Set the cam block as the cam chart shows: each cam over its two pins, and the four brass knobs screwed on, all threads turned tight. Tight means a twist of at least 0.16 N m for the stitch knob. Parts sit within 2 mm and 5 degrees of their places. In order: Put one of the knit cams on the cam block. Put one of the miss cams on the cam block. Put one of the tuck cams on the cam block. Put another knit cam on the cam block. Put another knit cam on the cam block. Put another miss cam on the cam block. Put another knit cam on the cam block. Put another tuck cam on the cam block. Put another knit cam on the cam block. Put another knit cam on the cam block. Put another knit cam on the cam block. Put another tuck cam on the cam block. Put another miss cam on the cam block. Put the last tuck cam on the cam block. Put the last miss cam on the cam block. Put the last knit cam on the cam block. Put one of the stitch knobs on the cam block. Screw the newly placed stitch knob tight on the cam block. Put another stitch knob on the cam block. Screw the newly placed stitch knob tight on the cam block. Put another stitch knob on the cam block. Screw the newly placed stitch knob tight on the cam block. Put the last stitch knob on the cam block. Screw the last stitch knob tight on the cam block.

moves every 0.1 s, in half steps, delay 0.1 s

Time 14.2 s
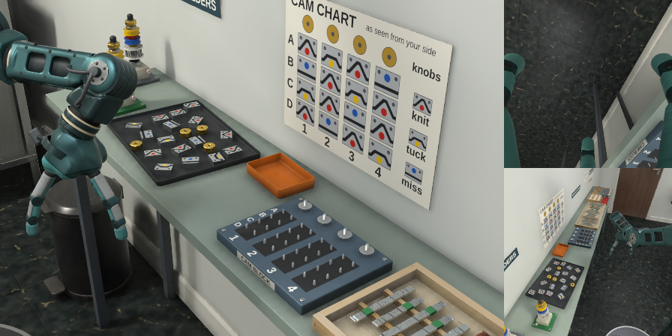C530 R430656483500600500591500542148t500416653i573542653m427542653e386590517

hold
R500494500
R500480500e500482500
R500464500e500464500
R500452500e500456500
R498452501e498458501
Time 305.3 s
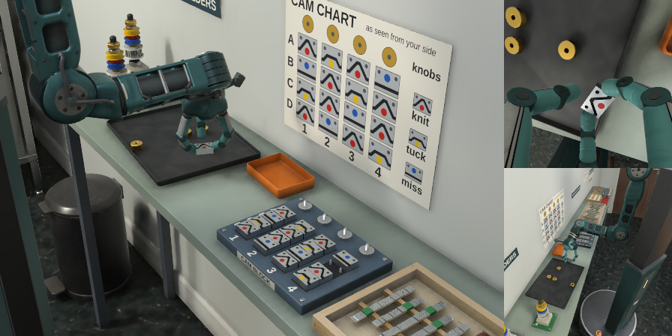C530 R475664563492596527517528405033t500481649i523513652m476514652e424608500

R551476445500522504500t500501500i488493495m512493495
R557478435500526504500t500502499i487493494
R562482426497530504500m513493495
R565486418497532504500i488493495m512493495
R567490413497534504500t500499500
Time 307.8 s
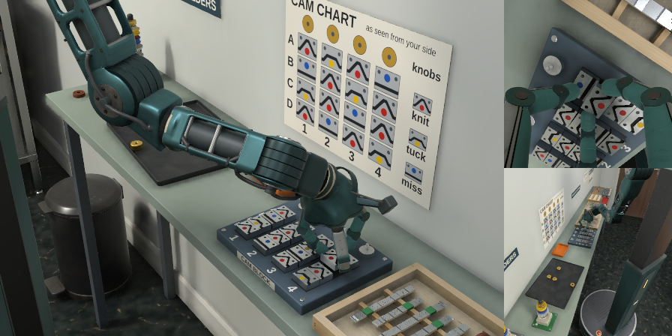C530 R535668473520597514420524444033t500481649i523513652m476514652e452601485

hold
R500504500500502500500t500501500m513492495
R498512501503504501500t500500501i488493495m513493495
R498516501
R498516501t500499500m512493495
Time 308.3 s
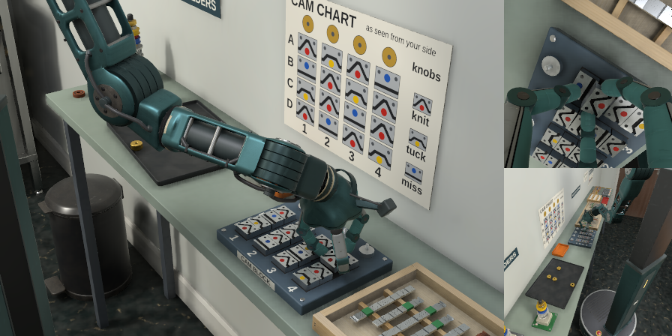C530 R535670473520597515419524446032t500482649i523513652m476514652e453601484

R501516502t500498500i489494496m511494496
R501520502i491495496m510494496
R501518502i490494496
Rt500501499i488493495m513493495
Rt500502499i487492495m514492495
hold
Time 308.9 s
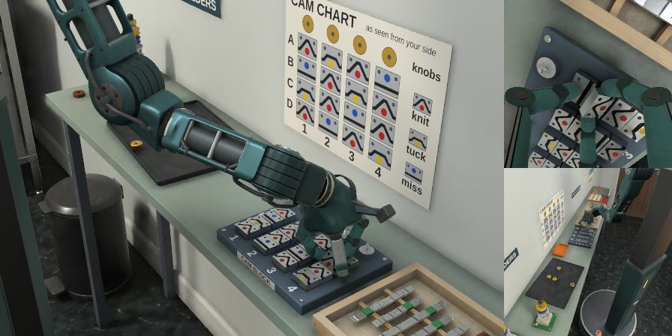C530 R535672473520597515419524446032t500481648i523513651m476514651e454601484

hold
R499504503t500501500
R499498503
R501494502
R501488502
hold
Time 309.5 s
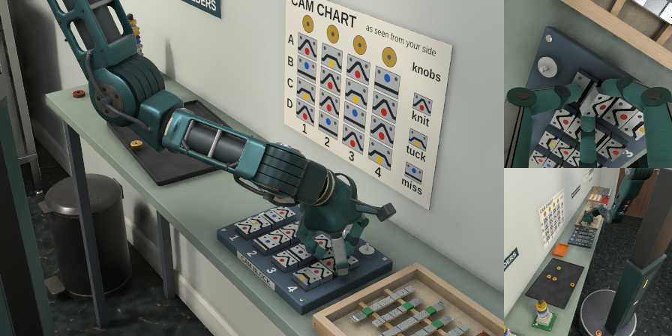C530 R535670473519597515419524446032t500482648i523513652m476514652e453601484

Rt500499501m513492495
Ri488493495m513493495
Rm512493495
R501498502t500499500i489494495
R496490511502496499500t500499500i489494496m511494496
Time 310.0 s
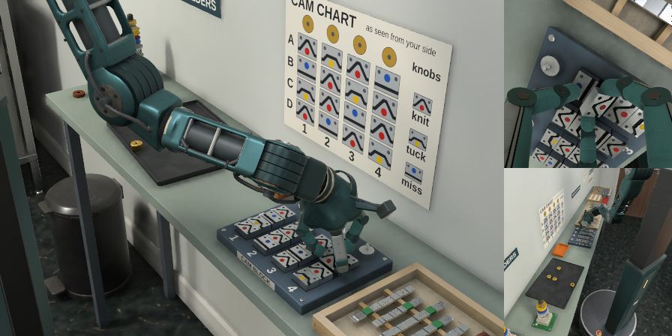C530 R535670473519597515419524446033t500481649i523513652m476514652e453601484

R489482523503492501500t500498500i490494496
R482476537504486500500t500499500
R479474548504482500500t500501500i489493495m512493495
R472474558504480500500t500502499i487492494m514492494
R466476567505476502500t500502499i486492494
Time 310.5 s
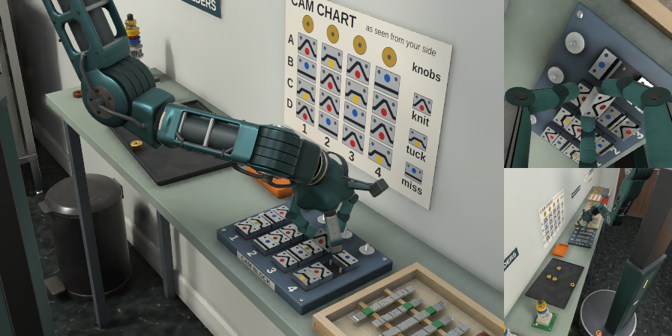C530 R529663486517596521428526435033t500481649i523513652m476514652e448604488

R459478577505474502500i487492494
R454482584504472503500
R448486591502468504500
R443488594502466504500
R440492597502466504500
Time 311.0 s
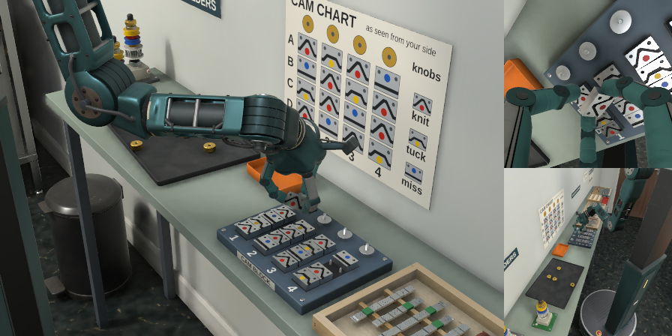C530 R517659507508596526446526420032t500482648i523513652m476514652e439606495

R437496599504466503500
R434500598503464501500
R433502596503464501500
R433502596502464499500
R432504595502464499500
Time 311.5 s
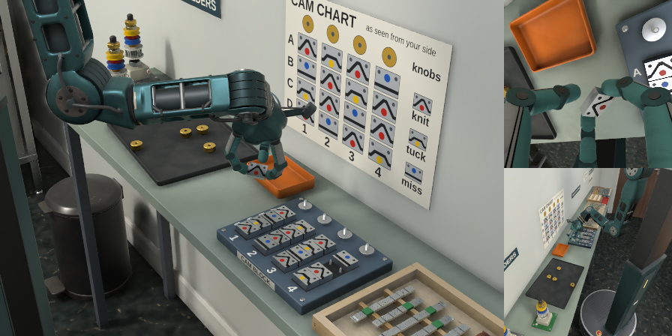C530 R499659533499596528475526407032t500482648i523513652m476514652e429608500

R431508588502464499500
R433512583504466498500
R437514577503470496500
R442518570503472496500
R448522563502476495500
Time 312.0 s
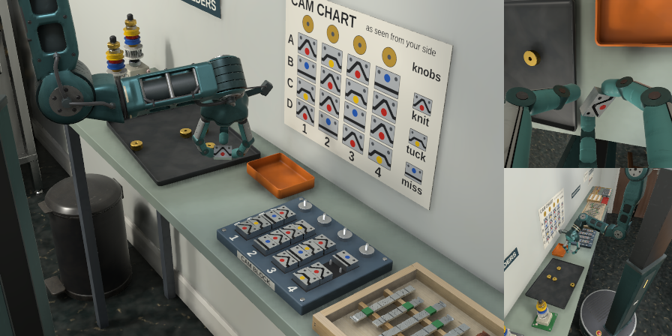C530 R480663557493596527507527404032t500482648i523513652m476514652e424608500

R453526556502480495500
R459526544500482496500
R466524536500484496500
R475522525500488496500
R482518518499492498500
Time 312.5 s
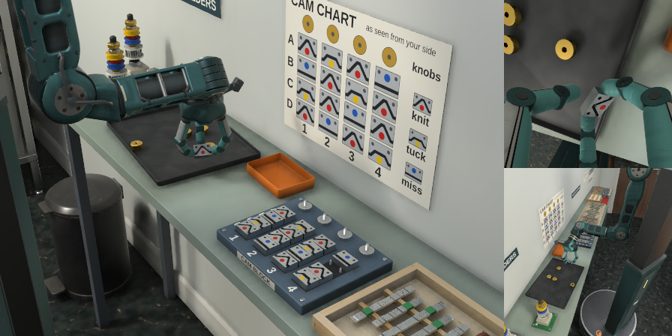C530 R471670567493597525522526406032t500482648i523513652m476514652e424608500

R489510510
hold
hold
hold
R500510500
R500522500
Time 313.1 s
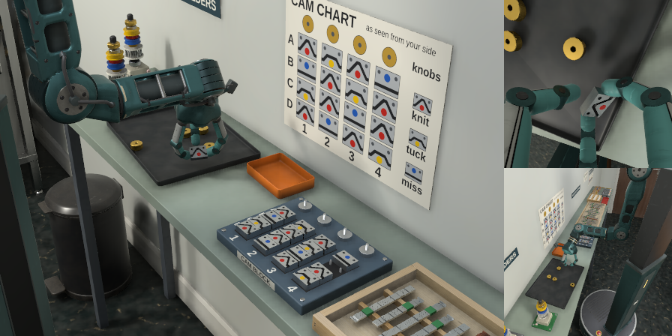C530 R470672568493597525523526406032t500482648i523513652m476514652e424608501

R500524500
R502518499
R502510499
hold
hold
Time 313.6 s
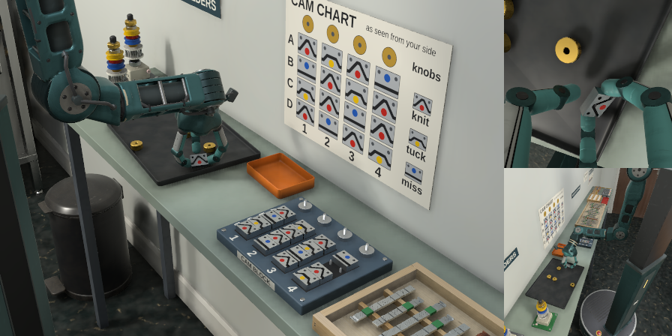C530 R470676568493597525523526406032t500482648i523513652m476514652e425608501

hold
R500498500t500499501i489493495m512493495
Rt500493502i496498498m505497498
R500498500t500486503i504503500m497502500
R500498500t500485503i507504501m494503501
R500496500i507504501m494504501
hold
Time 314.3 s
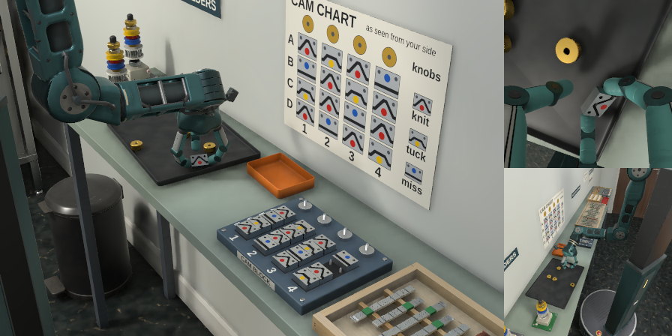C530 R470675568493597525523526406051t500466652i529517652m471517653e425608501

R500498500i502501500m498501500
hold
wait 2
R500496500i499500500m501499500
R500490500t500502500i497498499m503498499
R500482500i498499500m502499500
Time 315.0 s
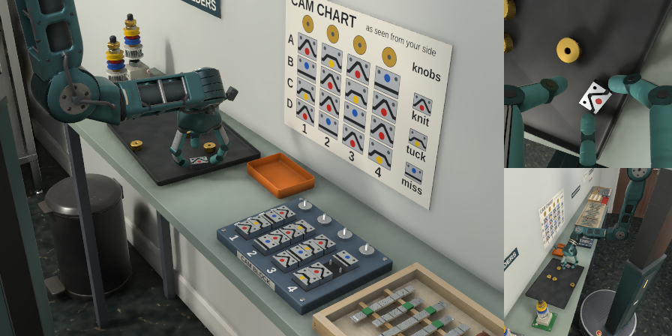C530 R470674568493597525523526406054t500465652i530518652m470518653e425608501

R500476500i498499500m503499500
R500478500t500502500i498499500m503498500
R500486500t500501500i499500500m501499500
Rt500502500i498499500m502499500
R498502501501500497500t500501500i500500501m499500500
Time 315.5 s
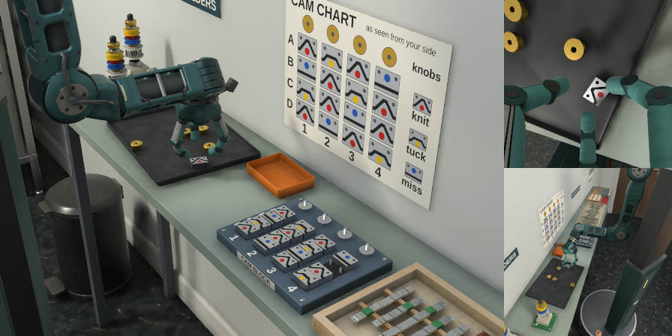C530 R470670568493597525523526406047t500468652i528516652m473515652e424608501

R498504501
R500504500
hold
R500502500
hold
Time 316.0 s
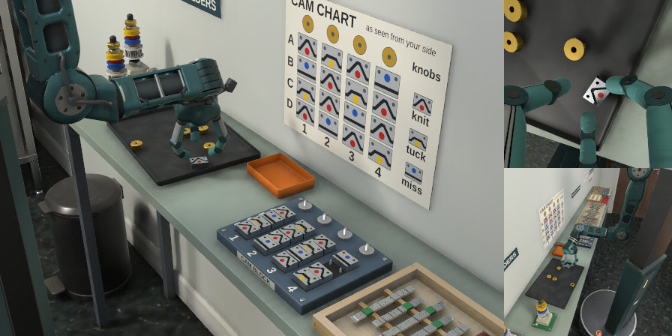C530 R470670568494597525523526406047t500469652i528516653m473516652e423608500

R500500500500498500500i500500499
hold
R500500500
hold
R497504504500502500500
R497508508
R498516505501502502500
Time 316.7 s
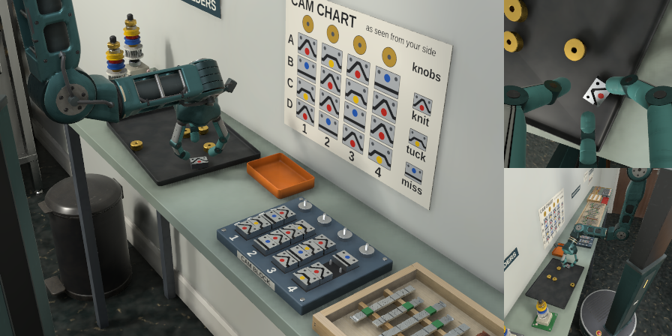C530 R470671568494597525523526406047t500469652i528516652m473516652e424608500

R499520503
R501520502
R500516500
R500510500
hold
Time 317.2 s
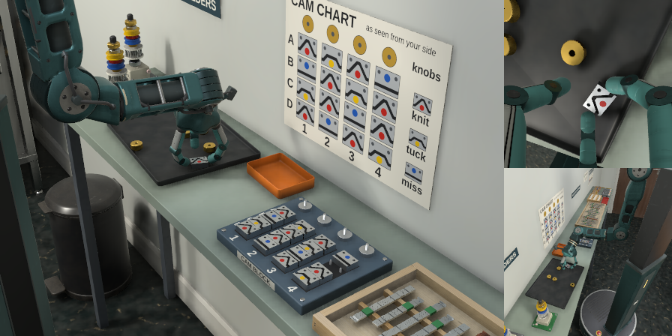C530 R469676569494596526522526406047t500469652i528516652m473516652e425608501

hold
Rt500502500i498499500m502499500
R500502500t500504500i497498500m504498500
hold
Rt500503500i497498500m504498500
R500502500t500501500i499499500m501499500
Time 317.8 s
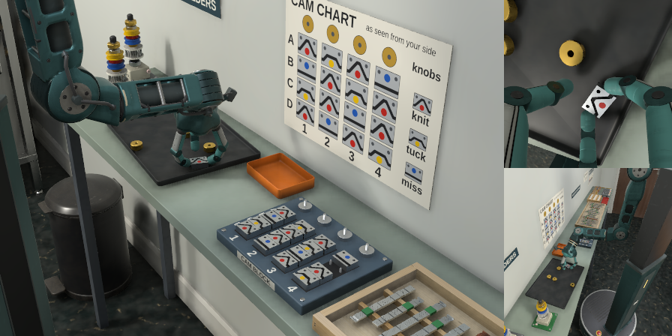C530 R469676569494596526522526406040t500473652i526515652m475514653e425608501

R500500500t500503499i494497498m506497498
R500492500t500507497i489494495m511493495
R500482500t500510496i485491494m515491493
R500470500i486492494m514492494
R500464500
R500474500t500501500
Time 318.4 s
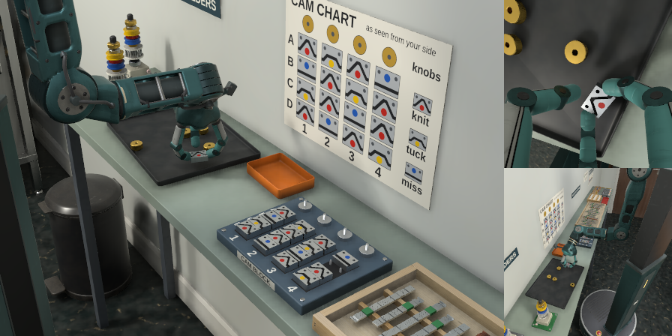C530 R470670569494596526522527406031t500483648i524514651m477513652e424608500

Rt500499500i488493495m512493494
Rt500499501m512493495
R500500500t500498501i489494496m511493496
R502498499t500499500i488493495m512493495
R507492492500502500500i489493496m511493495
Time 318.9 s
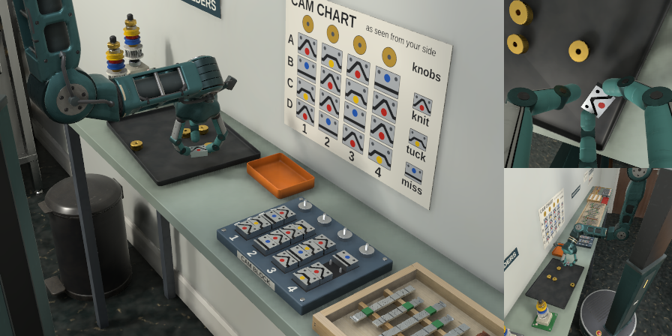C530 R470669569494596526522526406032t500481649i524514651m477513652e424608500

R515484486501506502500i489494496
R522478476502510504500
R529474468502512504500t500501500i487493495m512493495
R538472460502516504500m513493495
R546472452500520504500i487492494m513492494
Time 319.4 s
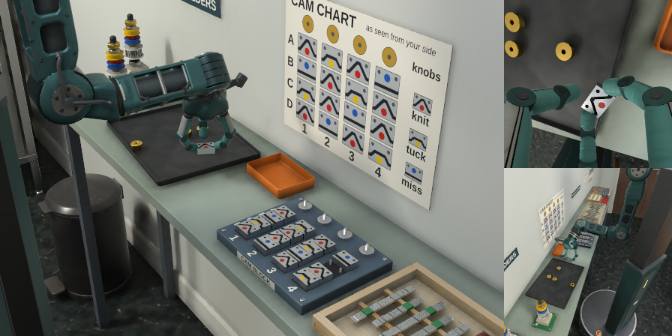C530 R476663562494596528512529405032t500482648i524514652m477513652e423608500

R552476442500522504500i487493495
R557478435500524504500m512493495
R562482426499528503500t500499500i488493495
R566486420497532504500m511494495
R567490413496534502500i489494496
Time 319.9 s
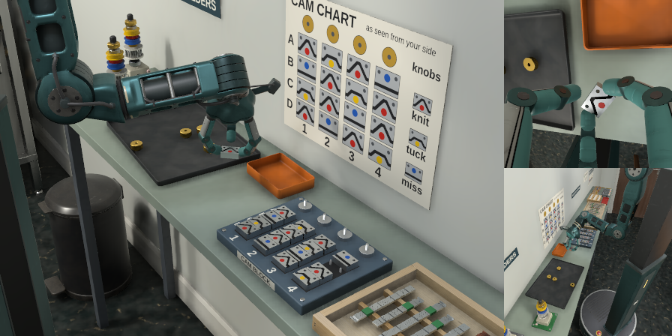C530 R494658541497596529484529405032t500482648i524514652m477513652e426608500

R567494408498534501500
R570496405498536501500t500501500i487493495m512493495
R571498402497536499500m513493495
R568500401497536499500
R565504400497536499500
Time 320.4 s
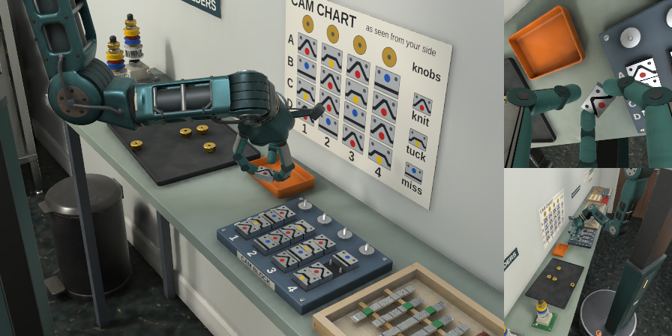C530 R512657515507596528454528416032t500482648i524514652m477513652e434607498

R562508402496534497500i488493495m512493495
R558510404498532496500t500499500m511494495
R553512408498532496500t500499501i489494496
R551516411496530497500m510494496
R543522419495528498500
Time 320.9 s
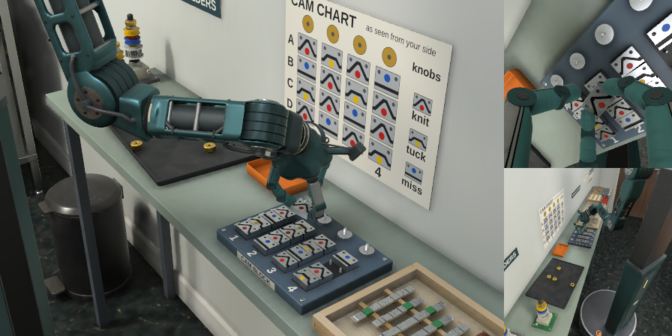C530 R527661490516596524433528432032t500481649i525514652m477513652e444605491

R537524425495526498500t500499500
R531526434493522499500i490494496m509495496
R526526443493520499500t500498500i491495496
R520524457493516499500t500499500
R513520467496512500500t500501500i489494496m510494496
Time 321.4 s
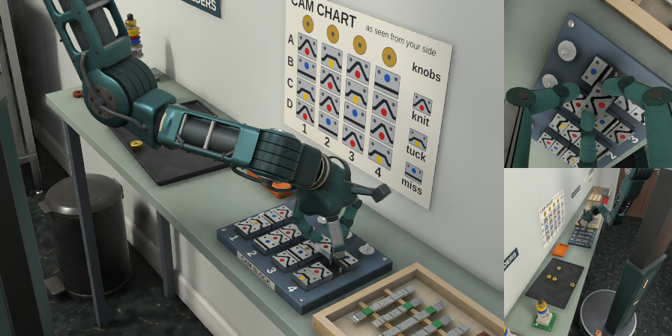C530 R534668474520597516421525444034t500480649i525514652m477513652e451602486

R507510483t500503499i487493495m512493495
Ri487492494m513493494
hold
Ri488493495m512493495
Rt500499500
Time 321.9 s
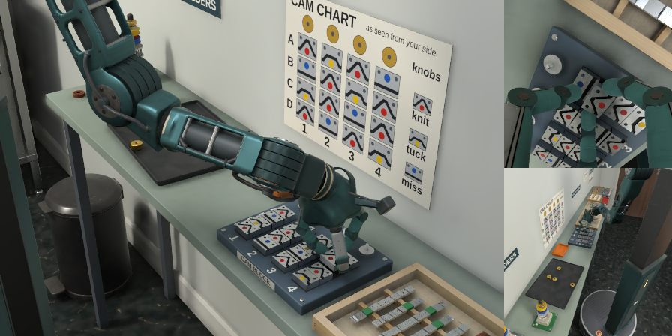C530 R535669473520597515420525445032t500482648i524514651m477513652e452602485

Rm511494495
R499504498498500501500i489494496
R497510499498502501500i488493495
R497514499498502501500t500501500i487493495m512493495
R498516501m513493495
R501516502i487492495
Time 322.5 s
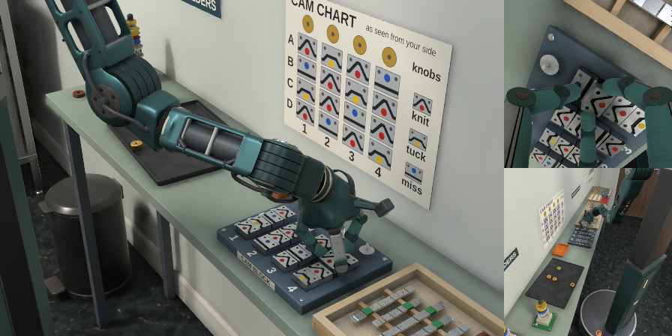C530 R534670473520597513420524446032t500482648i524514651m477513651e452602485

R501516502
R501514502500500500500
Ri488493495m512493495
hold
Ri488493496
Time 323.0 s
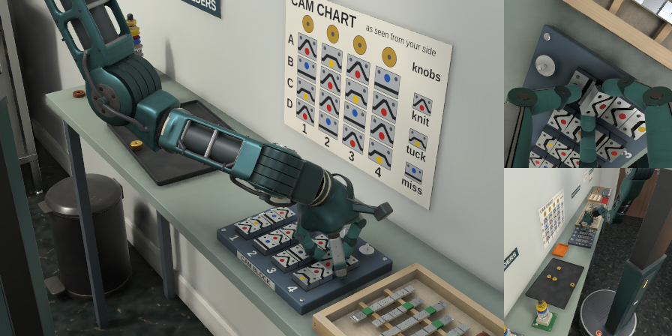C530 R534672473520597513420524445031t500483648i524514651m477513651e452601485

hold
R501508502i487493495m513493495
R501502502
R501496502
R501490502
R501488502
hold
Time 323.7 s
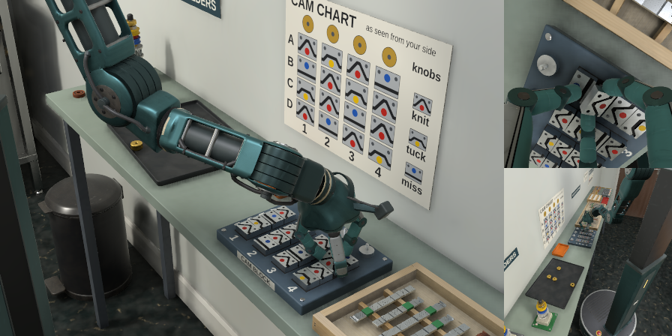C530 R534670473520597513420524445032t500483648i524514651m477513651e451602485

hold
hold
hold
R496492511502496499500
R490482525504492498500
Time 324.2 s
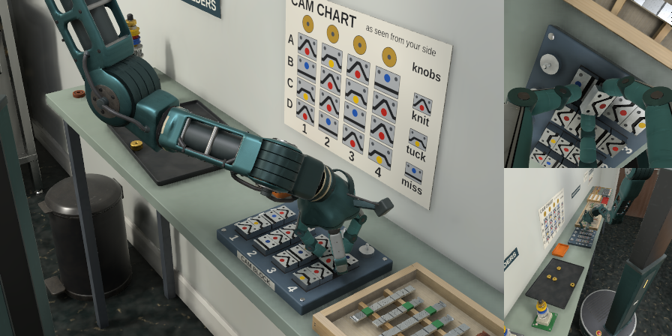C530 R534669474520597514420525445032t500483648i524514651m477513651e451602485

R482476537504486500500
R478472546504482500500
R472472558504480500500
R467474569504476500500
R459478577504472503500
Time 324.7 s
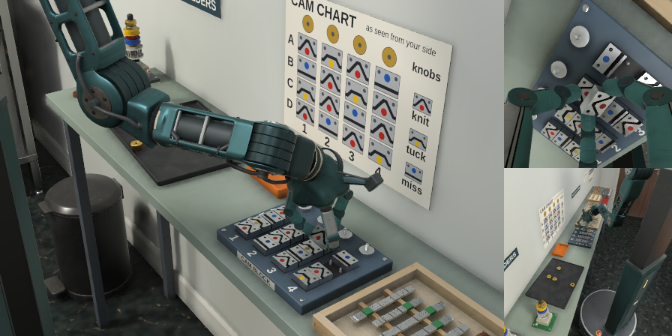C530 R527662488518596521431527433032t500483648i524514651m477513651e445605490

R454482584504470503500
R449486589504470503500
R445490593502468504500
R440492597501466502500
R437496599501464502500
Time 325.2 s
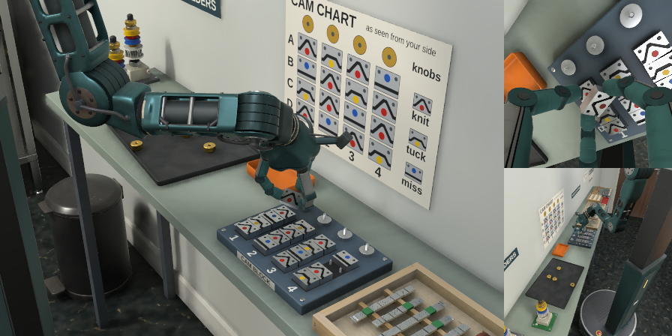C530 R515659509509596525450526418032t500483648i524514651m477513651e435607497

R434500598502464504500
R433502596504464503500
R432504595503464501500
R431506593502464499500
R434508589504464498500
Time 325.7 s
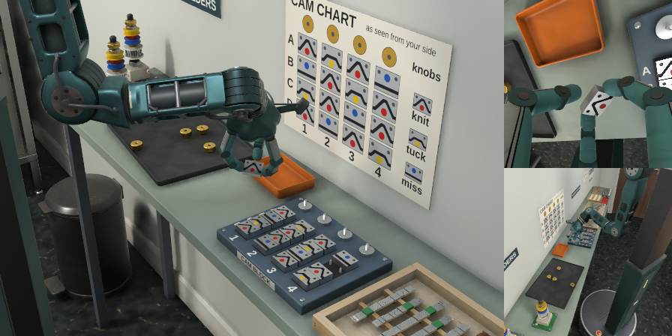C530 R497659536500596527479526406032t500483648i524514651m477513651e427608500

R436512584504466498500
R437516577504468498500
R442518570503472496500
R448522563501476497500
R453526554500478496500
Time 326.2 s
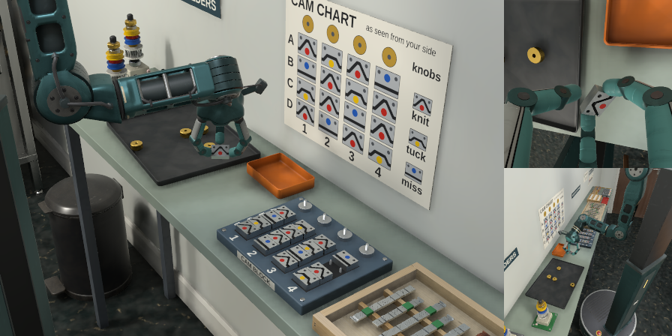C530 R480663557494596527508528404032t500483648i524514651m477513651e423608500

R461526543500482496500
R465524534500486496500
R474522528499488498500
R481518520499492498500
R492510511
